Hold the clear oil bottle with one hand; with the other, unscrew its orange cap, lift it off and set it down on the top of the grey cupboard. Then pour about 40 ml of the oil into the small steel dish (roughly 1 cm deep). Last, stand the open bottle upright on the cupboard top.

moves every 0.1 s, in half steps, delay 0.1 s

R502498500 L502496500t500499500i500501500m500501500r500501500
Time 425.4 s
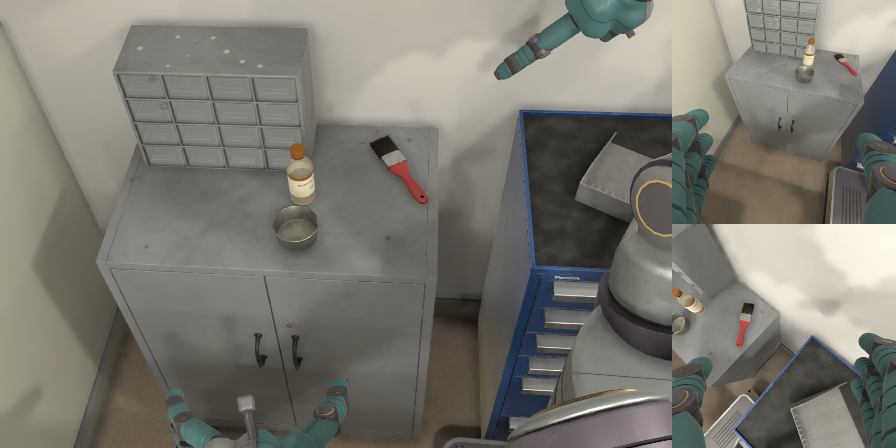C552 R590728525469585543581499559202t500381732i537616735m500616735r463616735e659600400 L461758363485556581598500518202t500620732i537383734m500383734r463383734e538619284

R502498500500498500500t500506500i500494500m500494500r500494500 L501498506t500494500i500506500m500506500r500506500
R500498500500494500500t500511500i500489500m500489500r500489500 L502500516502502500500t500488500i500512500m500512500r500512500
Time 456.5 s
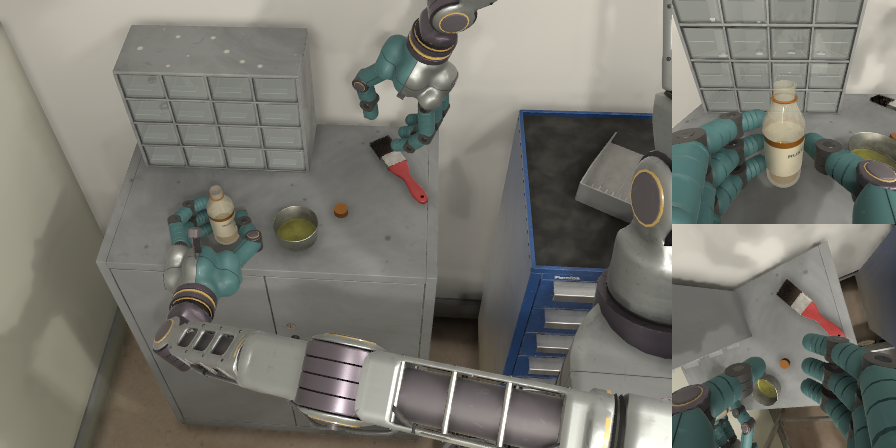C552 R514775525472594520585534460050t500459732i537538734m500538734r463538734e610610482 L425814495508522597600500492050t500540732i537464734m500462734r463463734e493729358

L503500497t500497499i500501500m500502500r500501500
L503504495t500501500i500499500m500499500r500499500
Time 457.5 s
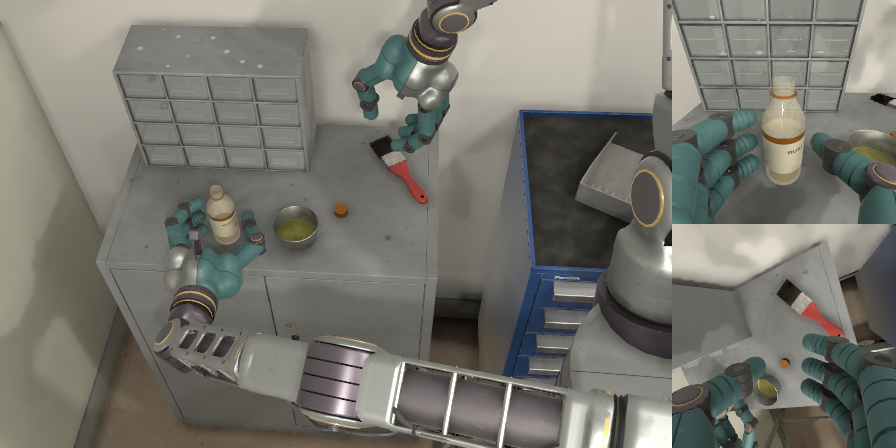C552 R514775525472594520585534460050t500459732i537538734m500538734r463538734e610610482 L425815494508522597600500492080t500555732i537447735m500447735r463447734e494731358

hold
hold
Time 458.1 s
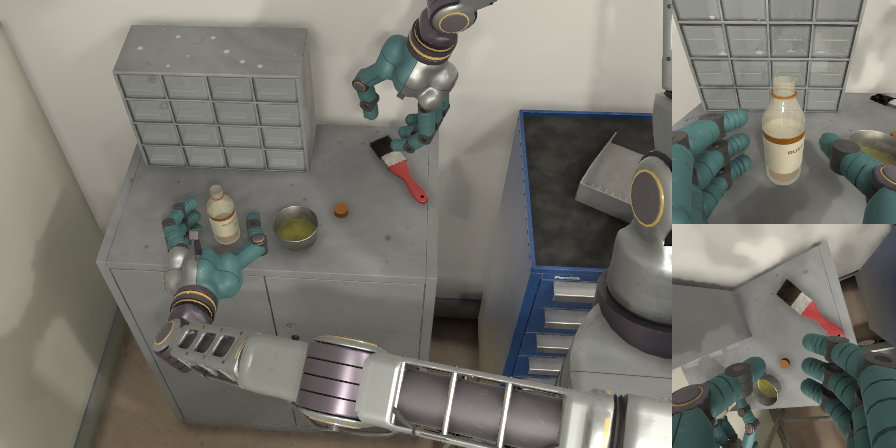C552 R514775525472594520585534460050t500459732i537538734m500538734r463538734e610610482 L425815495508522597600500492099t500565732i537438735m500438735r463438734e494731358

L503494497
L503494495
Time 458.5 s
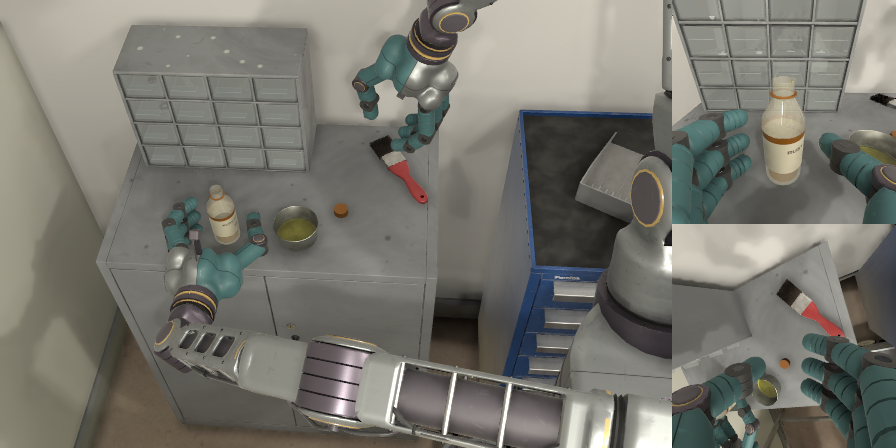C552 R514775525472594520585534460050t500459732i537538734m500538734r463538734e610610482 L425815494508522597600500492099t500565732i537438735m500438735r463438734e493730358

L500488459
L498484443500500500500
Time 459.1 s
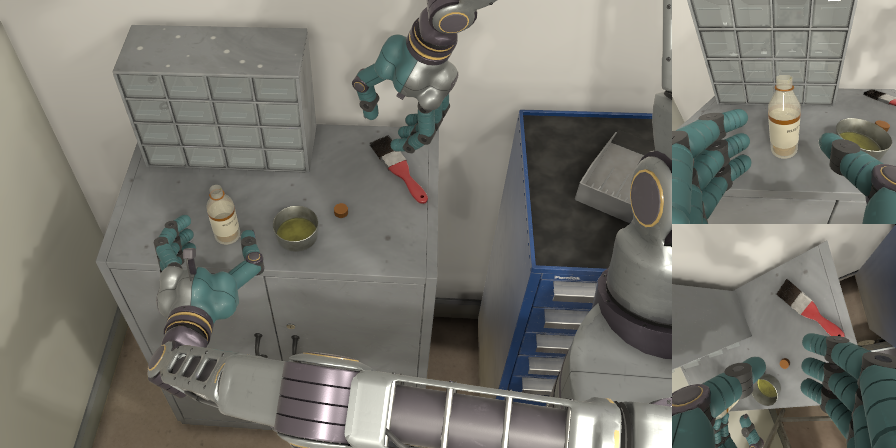C552 R514775525472594520585534460050t500459732i537538734m500538734r463538734e610610482 L424811479505524597600501494099t500565732i537438735m500438735r463438734e488717345

L499446445474504502500e507388504
L499452455474504502500
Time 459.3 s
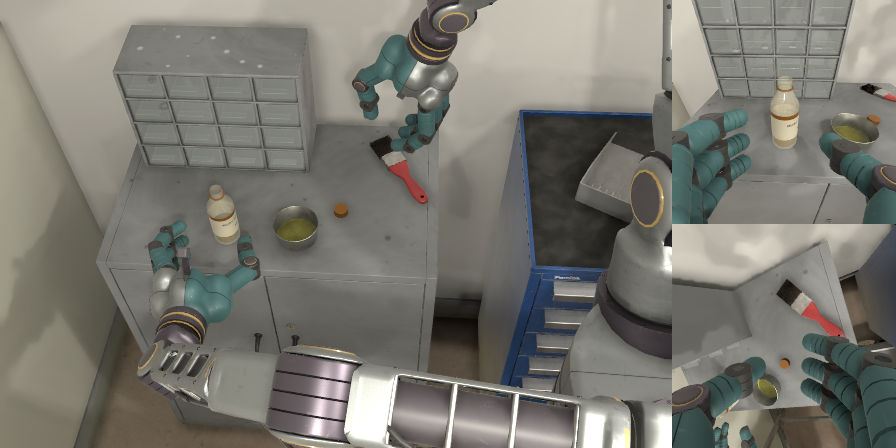C552 R514775525472594520585534460050t500459732i537538734m500538734r463538734e610610482 L423805470505533594600500494099t500565732i537438735m500438735r463437734e488705341

L499462471480504501500
L500476482487504499500
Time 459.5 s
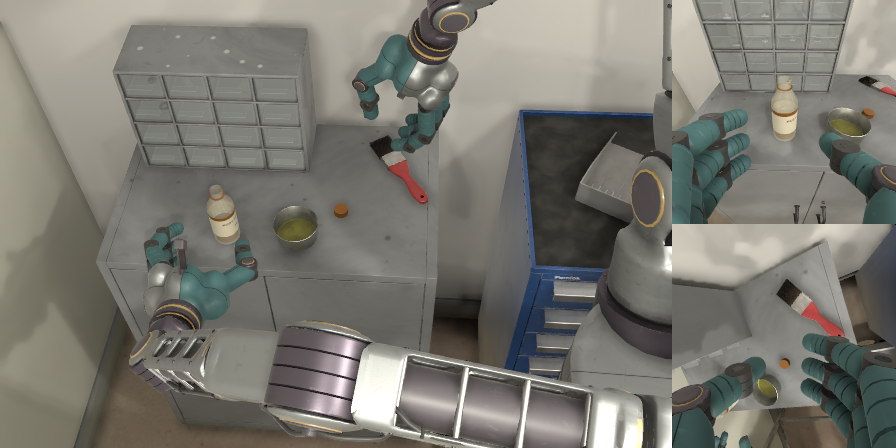C552 R514775525472594520585534460050t500459732i537538734m500538734r463538734e610610482 L423801466505541591600501494099t500565732i537438735m500438735r463437734e489693341

hold
L499494496
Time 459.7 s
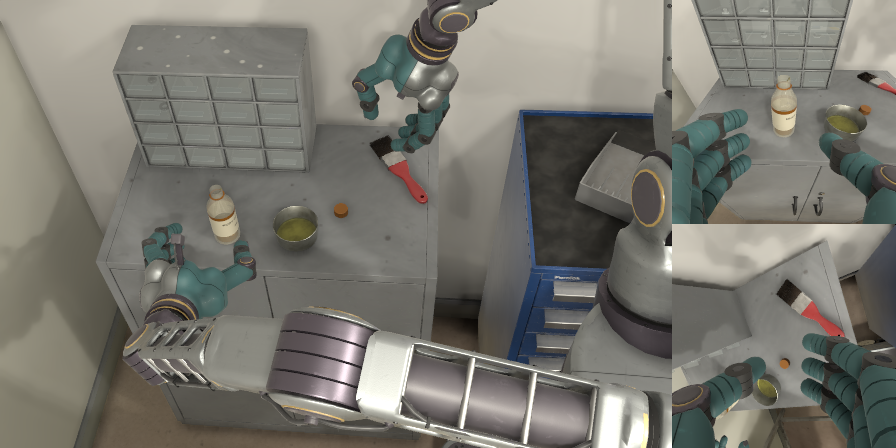C552 R514775525472594520585534460050t500459732i537538734m500538734r463538734e610610482 L423800465506544589600500493099t500565732i537438735m500438735r463437734e490688342

hold
hold
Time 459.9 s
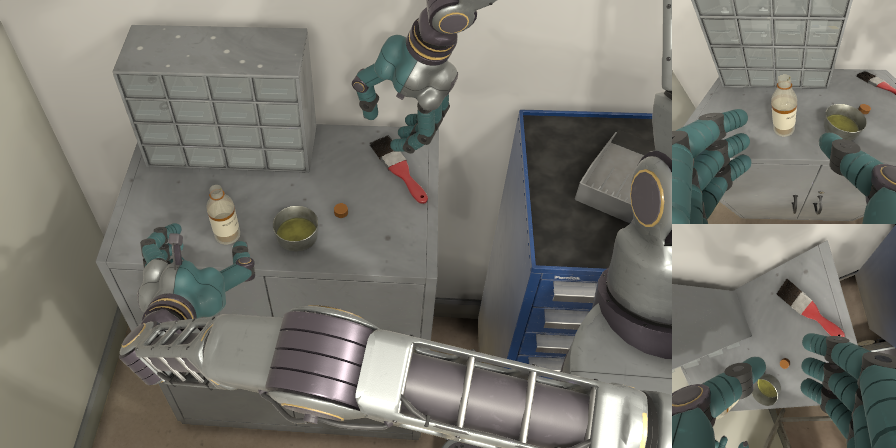C552 R514775525472594520585534460050t500459732i537538734m500538734r463538734e610610482 L422800465507545589600500493099t500565732i537438735m500438735r463437734e490688343

hold
hold
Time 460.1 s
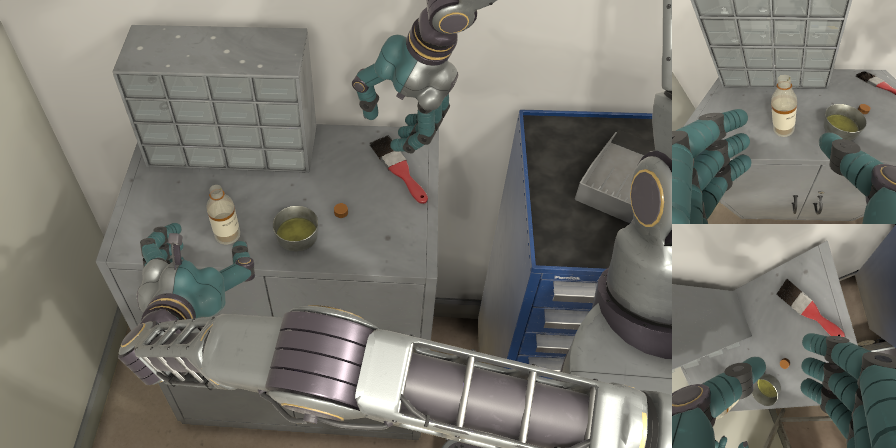C552 R514775525472594520585534460050t500459732i537538734m500538734r463538734e610610482 L422799465507545589600500492099t500565732i537438735m500438735r463437734e490688343

L506496499
L506498501
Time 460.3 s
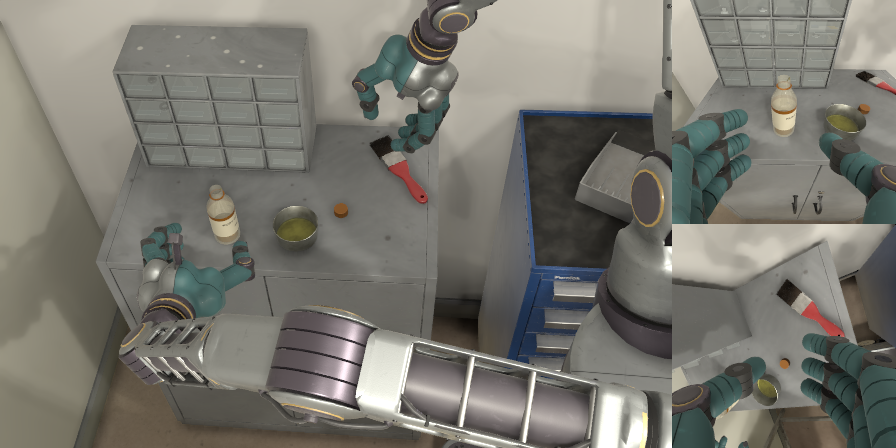C552 R514775525472594520585534460050t500459732i537538734m500538734r463538734e610610482 L422799465507545589600500492099t500565732i537438735m500438735r463437734e490688343

hold
hold
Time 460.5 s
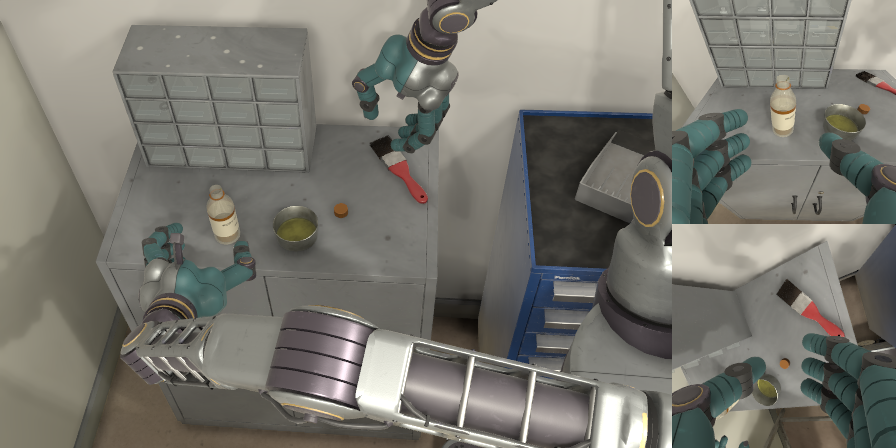C552 R514775525472594520585534460050t500459732i537538734m500538734r463538734e610610482 L423800465507545589600500492099t500565732i537438735m500438735r463437734e490688343

L501494498
hold
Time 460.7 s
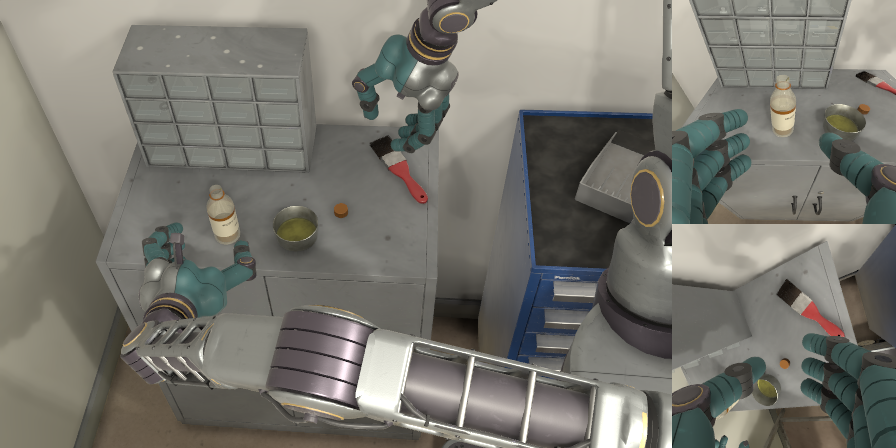C552 R514775525472594520585534460050t500459732i537538734m500538734r463538734e610610482 L423800465507545589600500492099t500565732i537438735m500438735r463437734e490688343

hold
hold
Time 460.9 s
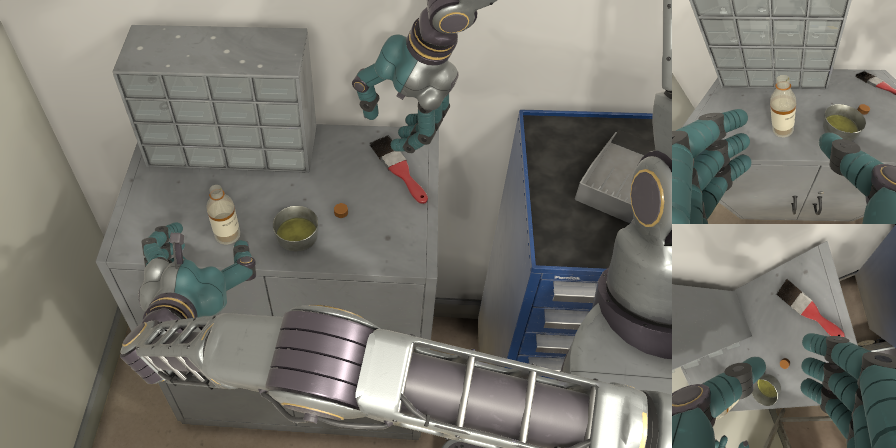C552 R514775525472594520585534460050t500459732i537538734m500538734r463538734e610610482 L423800465507545589600500492099t500565732i537438735m500438735r463437734e490688343

hold
hold
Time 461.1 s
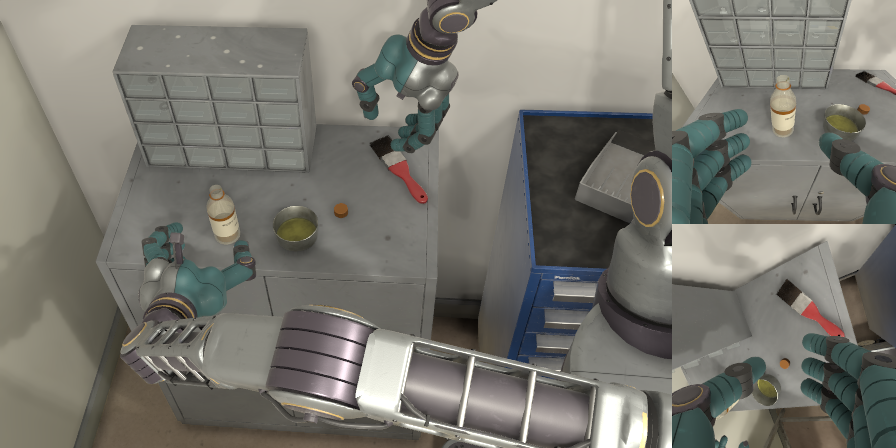C552 R514775525472594520585534460050t500459732i537538734m500538734r463538734e610610482 L423800465507545589600500492099t500565732i537438735m500438735r463437734e490688343

hold
hold
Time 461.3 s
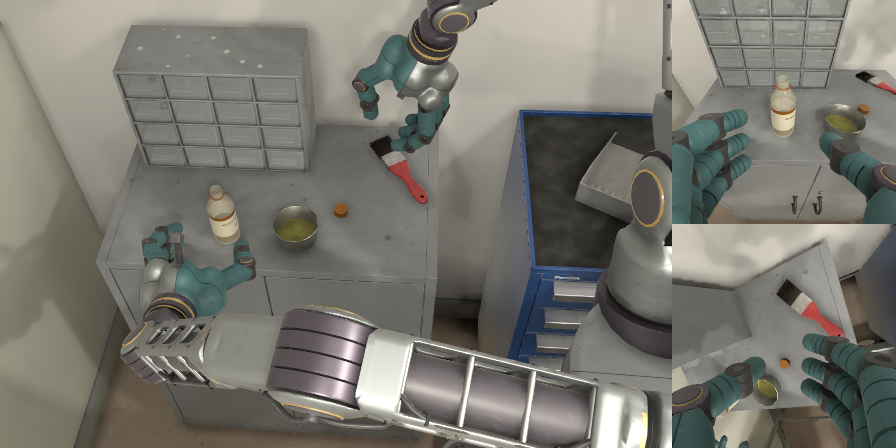C552 R514775525472594520585534460050t500459732i537538734m500538734r463538734e610610482 L423800465507545589600500492099t500565732i537438735m500438735r463437734e490688343

hold
hold
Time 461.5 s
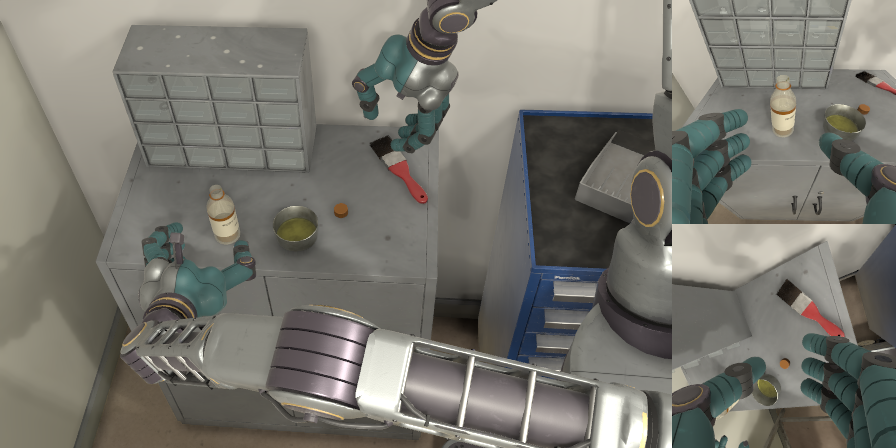C552 R514775525472594520585534460050t500459732i537538734m500538734r463538734e610610482 L423800465507545589600500492099t500565732i537438735m500438735r463437734e490688343

hold
hold
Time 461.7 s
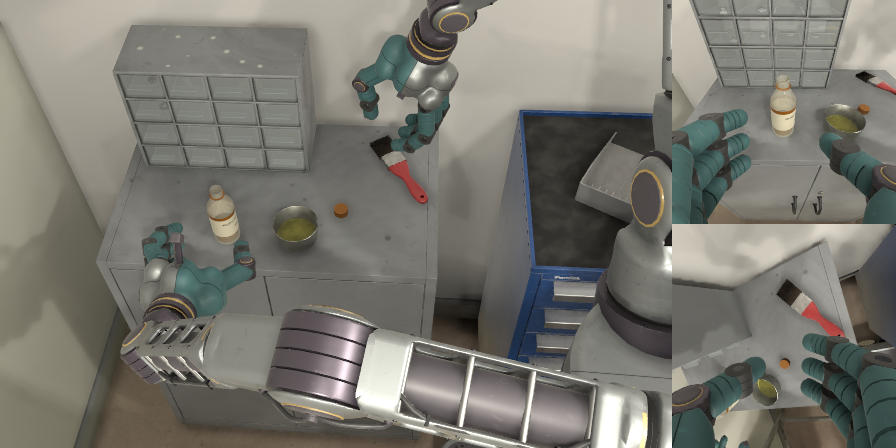C552 R514775525472594520585534460050t500459732i537538734m500538734r463538734e610610482 L423800465507545589600500492099t500565732i537438735m500438735r463437734e490688343

hold
hold
